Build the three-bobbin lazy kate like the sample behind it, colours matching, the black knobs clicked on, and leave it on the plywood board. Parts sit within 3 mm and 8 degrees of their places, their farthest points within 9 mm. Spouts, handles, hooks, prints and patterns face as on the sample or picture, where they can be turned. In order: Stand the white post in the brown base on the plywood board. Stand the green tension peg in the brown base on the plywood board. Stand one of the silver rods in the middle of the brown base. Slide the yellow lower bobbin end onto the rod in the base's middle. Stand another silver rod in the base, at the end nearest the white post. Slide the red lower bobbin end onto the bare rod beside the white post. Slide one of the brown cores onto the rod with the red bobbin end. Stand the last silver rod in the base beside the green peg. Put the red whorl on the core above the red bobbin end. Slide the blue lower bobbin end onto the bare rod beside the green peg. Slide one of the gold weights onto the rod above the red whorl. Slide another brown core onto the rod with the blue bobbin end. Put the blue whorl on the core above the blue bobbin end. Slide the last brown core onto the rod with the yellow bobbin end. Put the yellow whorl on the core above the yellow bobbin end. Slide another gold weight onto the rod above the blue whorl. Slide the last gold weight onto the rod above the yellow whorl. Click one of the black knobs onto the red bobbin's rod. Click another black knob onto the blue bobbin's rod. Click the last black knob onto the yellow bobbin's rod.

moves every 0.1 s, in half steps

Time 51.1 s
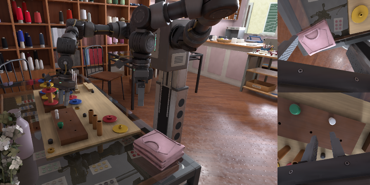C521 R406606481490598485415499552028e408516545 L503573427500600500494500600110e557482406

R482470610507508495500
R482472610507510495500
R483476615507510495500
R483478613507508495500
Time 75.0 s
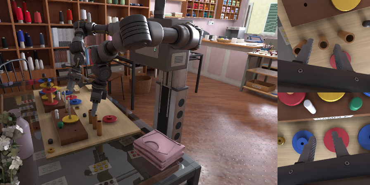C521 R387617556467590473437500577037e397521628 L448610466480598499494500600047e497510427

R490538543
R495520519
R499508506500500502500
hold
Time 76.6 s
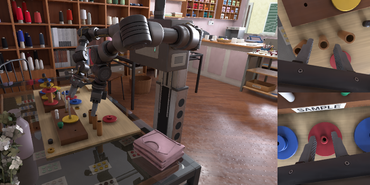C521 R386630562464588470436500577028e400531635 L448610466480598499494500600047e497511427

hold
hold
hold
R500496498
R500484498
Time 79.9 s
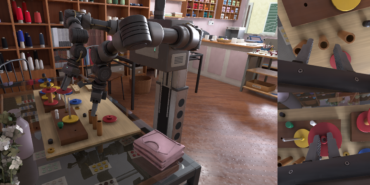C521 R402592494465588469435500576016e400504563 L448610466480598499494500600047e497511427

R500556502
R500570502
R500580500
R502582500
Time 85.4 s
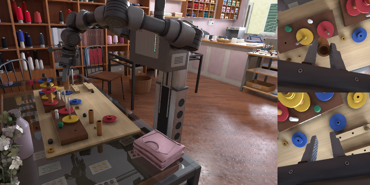C521 R382585576473596490465500594028e404502641 L408577491480598501501500600026e477493466

R473508615503516492500 L502500500
R475510614503516492500
R475510612503514492500
R476512608503514494500
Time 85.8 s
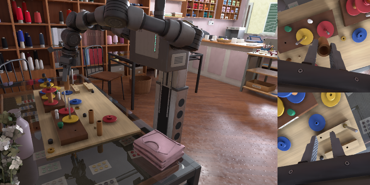C521 R377587599478597494475500597028e414511658 L408577491479598500501500600026e477493466

R477516602503512494500
R482518578503508496500
R488518553
R494510523
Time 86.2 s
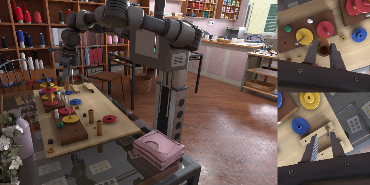C521 R373590615480598496481500598028e421516666 L408577491480598500501500600026e477493466

hold
hold
R500500500
R500500500
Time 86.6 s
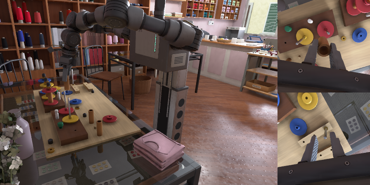C521 R373591616480598496481500598028e421517667 L408577491480598500501500600026e477493466

L493500503
L482502510
L475508517
L473516518500500502500
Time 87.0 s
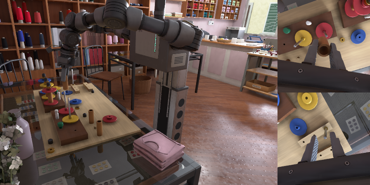C521 R373591616480598497481500598028e421517666 L405577493480598501501500600026e476495470

L478524513
L487534506
L498546500
L502560498
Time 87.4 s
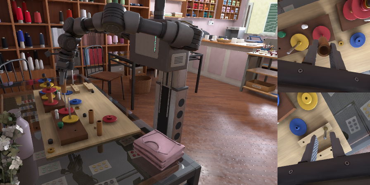C521 R373591616480598496481500598028e421517666 L402584495479598500501500600026e473500474

L502570500
L500574500
L500572500
L500564500
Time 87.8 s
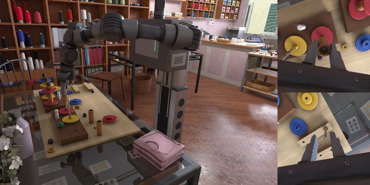C521 R373591616480598496481500598028e421517666 L402598495479598500501500600026e472510474

L500552500
L500538498
L500528500
L500524500
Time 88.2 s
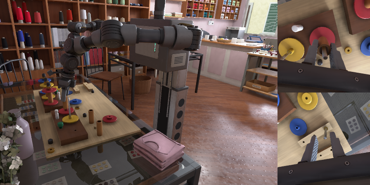C521 R373591616480598496481500598028e421517666 L402607494479598500501500600026e471516475

L500522500
L500524500
L500522500
hold
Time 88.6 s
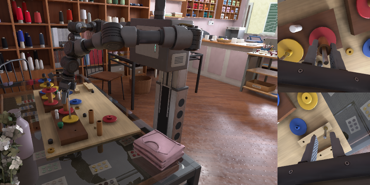C521 R373591616480598496481500598028e421517666 L402610494479598500501500600026e471519475

hold
R500518500
R500534500
R502550500 L500506500
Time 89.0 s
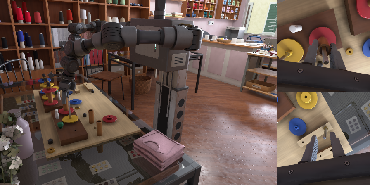C521 R373594617480598496481500598028e421517667 L402610494479598500501500600026e471519475

R500554500 L500502500
R500550500 L500500500
R500540500
R500524500
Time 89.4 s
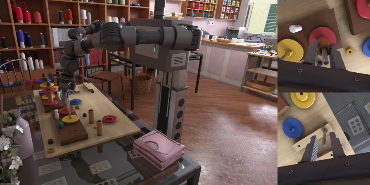C521 R373604617480598497481500598028e421519666 L402610494479598500501500600026e471518475

hold
hold
R502498498500500500472 L500500500500500500515
hold
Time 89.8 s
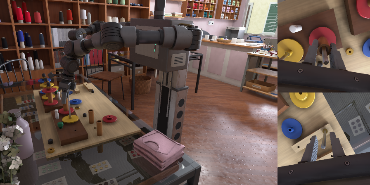C521 R373605617480598496481500598024e420519666 L402610495479598500501500600026e471518475

hold
R500500500
hold
hold
R500498500 L502496500
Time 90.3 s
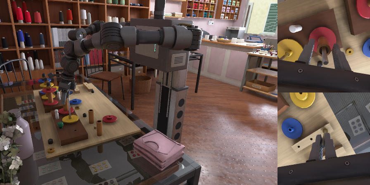C521 R373605617480598496481500598007e420519666 L402610495479598500501500600041e471518475

R500482500 L504482499
R500466500 L508466499
R503458494 L512458500e505472481
R506458487 L518460499e508472475
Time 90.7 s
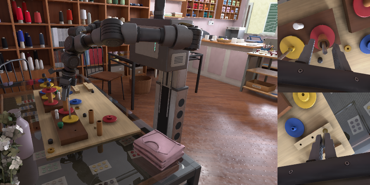C521 R373599616480598496481500598007e421518666 L404603495479598500501500600041e472514473

R516462462500498500500 L535474495500498502500e512474457
R524466437500496500500 L556490492499498504515e522480431
R533470412500492500500 L578500491501498508500
R539476399500486500500 L597512490500498512500
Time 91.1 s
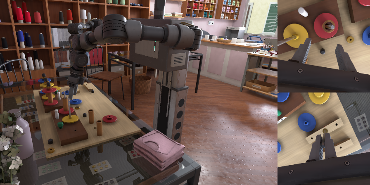C521 R378592603480598495477500597007e416514661 L416601493474597499499501600056e476510460

R544480393500484500500 L607516490500496514500
R544486393500482500500e449460424 L609522490500496514500
R542490393500482500500e448462413 L607528490500498514500
R542492395500482498500e451466406 L603532487500498514500
